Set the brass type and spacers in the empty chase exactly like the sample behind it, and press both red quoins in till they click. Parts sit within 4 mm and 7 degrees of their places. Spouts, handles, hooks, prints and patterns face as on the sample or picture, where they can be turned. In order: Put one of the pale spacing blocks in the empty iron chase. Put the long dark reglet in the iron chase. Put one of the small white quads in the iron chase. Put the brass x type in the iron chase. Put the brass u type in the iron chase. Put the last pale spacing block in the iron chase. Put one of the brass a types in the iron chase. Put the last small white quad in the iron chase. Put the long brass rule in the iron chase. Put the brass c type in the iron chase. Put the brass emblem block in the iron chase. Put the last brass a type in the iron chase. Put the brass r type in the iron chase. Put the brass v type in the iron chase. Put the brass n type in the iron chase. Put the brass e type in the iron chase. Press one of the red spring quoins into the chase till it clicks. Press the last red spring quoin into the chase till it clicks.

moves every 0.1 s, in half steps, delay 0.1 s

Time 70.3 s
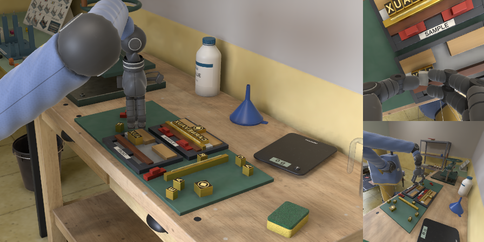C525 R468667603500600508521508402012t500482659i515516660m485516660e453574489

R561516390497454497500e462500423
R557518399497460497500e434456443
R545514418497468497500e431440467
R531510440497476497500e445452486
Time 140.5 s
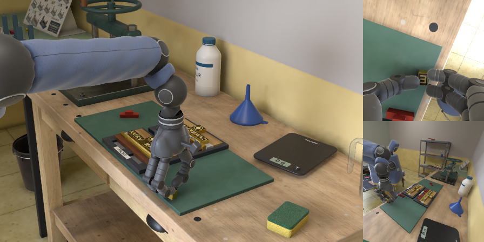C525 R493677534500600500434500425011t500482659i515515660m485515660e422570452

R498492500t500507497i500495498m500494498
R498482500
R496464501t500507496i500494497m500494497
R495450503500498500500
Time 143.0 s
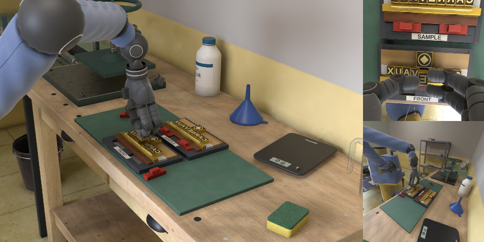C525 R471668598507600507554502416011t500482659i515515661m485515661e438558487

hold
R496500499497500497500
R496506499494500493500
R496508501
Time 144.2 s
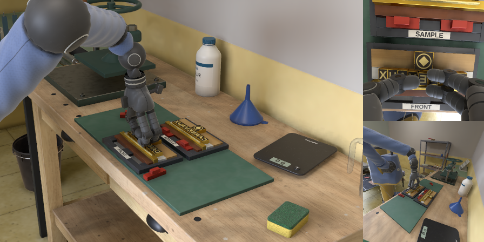C525 R471674597510599505554499416011t500482659i515515661m485515661e440559490

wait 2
R498498498t500504498i500497499m500497499
Rt500499500i500499500m500499500
Rt500498500i500502500m500502500
Rt500499500i500501500m500501500
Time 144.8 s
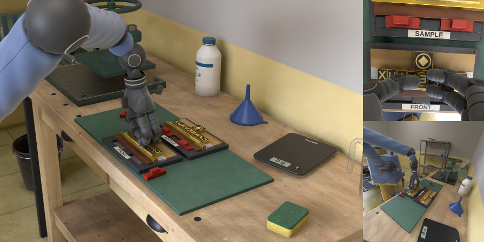C525 R471675597510599505554499416012t500481659i515515661m485515661e440559490

R498494500t500497500i500504500m500504500
R499490496t500499500
R503484477498498500500i500502500m500502500
R510478453497496503500
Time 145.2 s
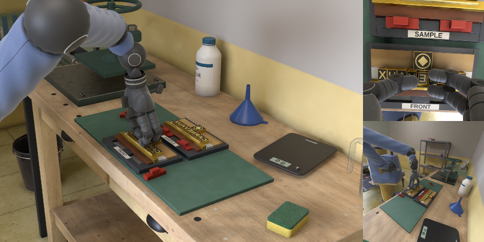C525 R472673596510599504554498416017t500480659i515519661m485519661e439559488

R520474417497494505500i500500499
R528476391495492507500
R531490382496492509500
R528502391494492510500
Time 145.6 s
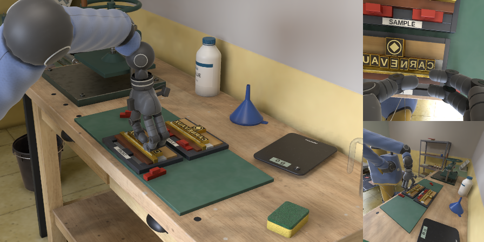C525 R477670576504600503559500419017t500480659i515518660m485519661e432561473

R525510410494492508500
R516510435
R508508461496498501500
R503502479
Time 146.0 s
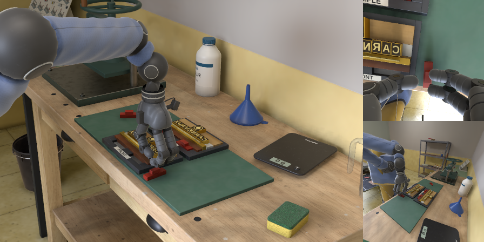C525 R481672562500600501562501421017t500480659i515518660m485519661e429563466

R500500492
R500502498
hold
hold
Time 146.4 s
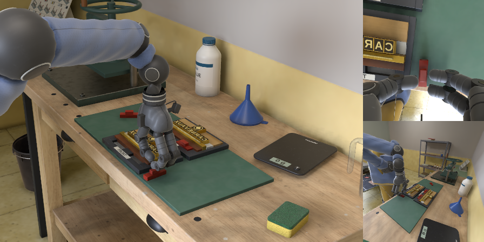C525 R482673560500600500562500421017t500480659i515518660m485519661e429563466

R496496499
hold
R496498499
R496506499500498500500
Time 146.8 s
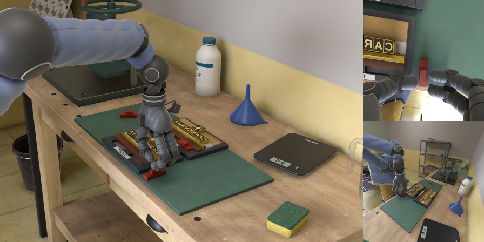C525 R481673560500600500562500421017t500480659i515518660m485519661e429563466

R495514497
R495518497
R495518497t500505499i500496500m500495499
R496512499i500495500m500494499
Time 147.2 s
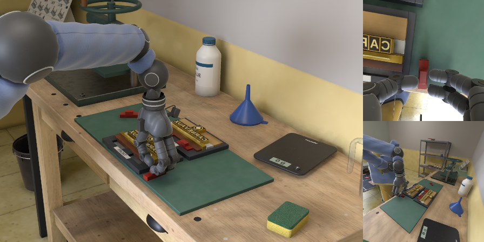C525 R481677560500600500562500422015t500481659i515518660m485518660e430565465

R498506498t500505500
R498502500t500503500i500495500m500495500
Rt500499500i500499500m500500501
R498498500t500501499i500498499m500498499
R498496498t500501498
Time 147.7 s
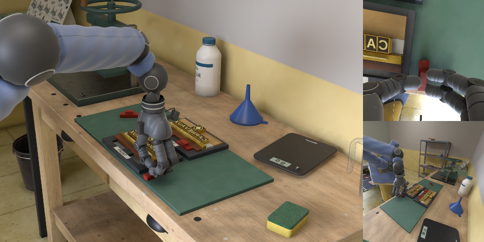C525 R481678560500600500562500422008t500484658i515514660m485513660e431565465

R498494498t500503499i500497499m500497499
R496490501
Rm500497498
Rt500504498i500497499m500496498
Rt500505498
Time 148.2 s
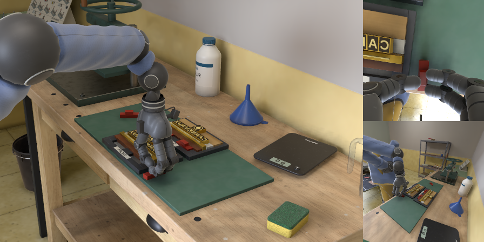C525 R481677560500600500562500422007t500484659i515513660m485513660e430565465

Rt500505497i500496498m500495497
R498496498
R498490498t500506497i500495498m500494497
R498482498
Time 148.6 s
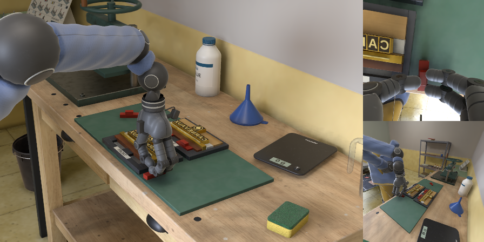C525 R481677560500600500562500422007t500484659i515513660m485513660e430565465

R498466500t500507496m500493496
R497452503500502500500
R488452511500514500500t500508495i500494497m500492496
R481464523500528500500
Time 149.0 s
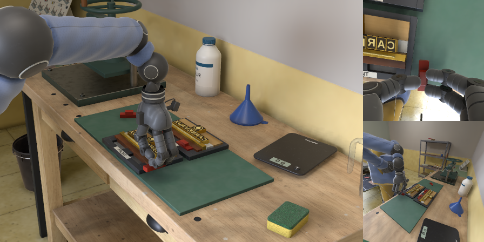C525 R480669561500600500559500420007t500484659i515513660m485513660e427561466

R467474542500550500500
R458478557498568498500
R451482564498576498500
R449486565500576500500
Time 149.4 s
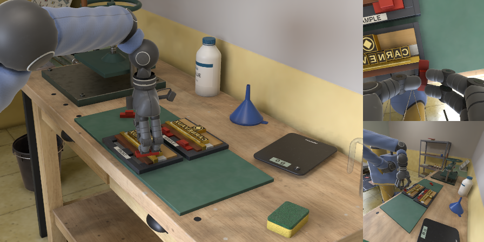C525 R474665570501600499527499404007t500484659i515513660m485513661e429560470

R449492563502576500500
R451496563502578500500e527500539
R451504564500578498500e529500547
R451508564500578498500e532502548
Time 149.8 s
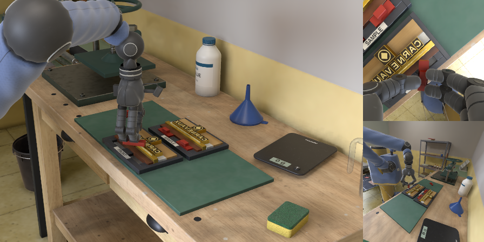C525 R463664585501600498465499406007t500484659i515513660m485513661e435559481

R453512562502574500500
R454514558502570500500
R460514548502560500500
R470510538502546500500
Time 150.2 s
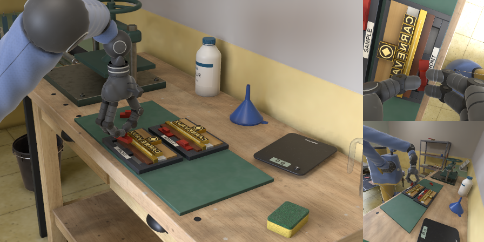C525 R454668597502600497425499434006t500484659i515513660m485513661e440558492

R481504523502530500500
R488502511502516500500
hold
R498500500
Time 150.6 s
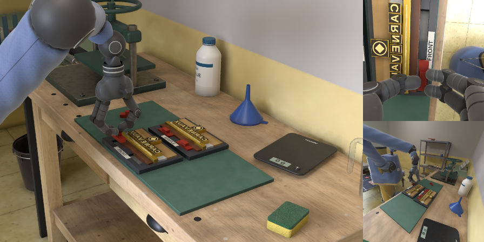C525 R452669600502600498416500446006t500484659i515513660m485513661e442559495

R498500500
hold
R498498498
hold
hold
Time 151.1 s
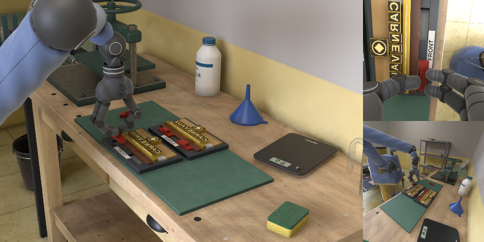C525 R452670601502600498416500446006t500484659i515513660m485513661e442559495

hold
R498506502500500498500
R498516502497500497500
R497518503
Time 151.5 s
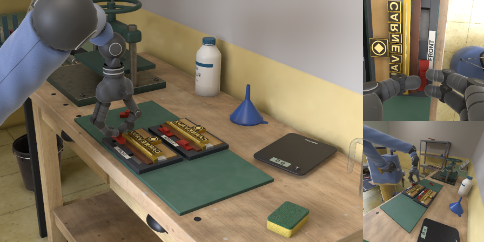C525 R452671601503600497416501445006t500484659i515513660m485513661e443559496

R496512501
R500504502
R503500503500500498500
R501500506493500495500
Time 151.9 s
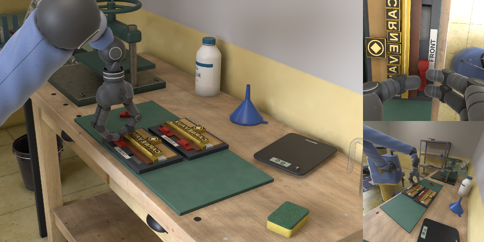C525 R452674601503600496416501446006t500484659i515513660m485513661e443559498

R497502505490500492500
R493502506492500494500t500509495m500491495
R493500504
R498502498507500505500
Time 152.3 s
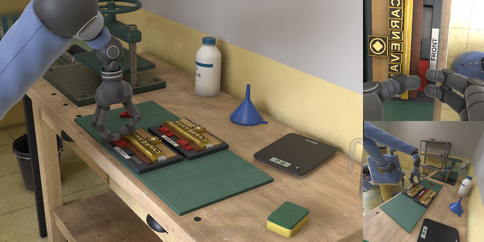C525 R452674602507599491416501446006t500484659i515513660m485513661e441555505

R499504496514500509500
R499504494
R498500498505500503500
hold
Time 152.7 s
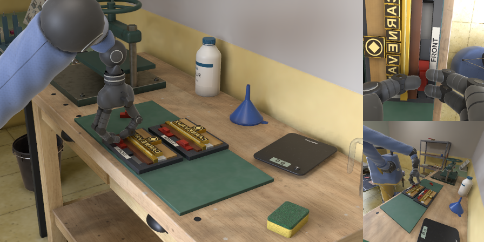C525 R452676602502600498416501446006t500484659i515513660m485513661e445561498

hold
R498498498503500497500t500511494i500492497m500490494
R497502497505500497500t500514491i500490495m500487492
R497504497507500494500t500515491i500489495
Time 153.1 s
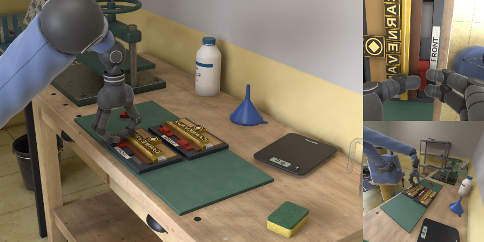C525 R452676602504600500416503446006t500484659i515513660m485513661e445562496

R496508499506500492500m500486491
R496510499505500493500
R496516499503500493500
R496520499
